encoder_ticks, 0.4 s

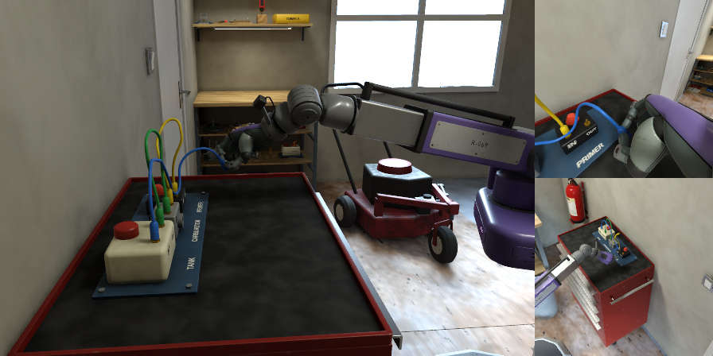R joints -33 104 137 -31 -60 90, 729 362 78, 42 46 -78, 77 -63 4, 0, tips 17 37 104, 21 57 103, 7 33 70, -8 28 64, -17 31 57. Torso joints 536. Camera 334 1229 363, 30 -90 -31, -95 -32 -1
1670,3228,137,1694,1365,3073,0,17,37,104,21,57,103,7,33,70,-8,28,64,-17,31,57,536

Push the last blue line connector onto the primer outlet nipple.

1661,3156,166,1539,1587,3456,0,19,48,96,21,46,96,7,33,70,-8,28,63,-17,31,57,536
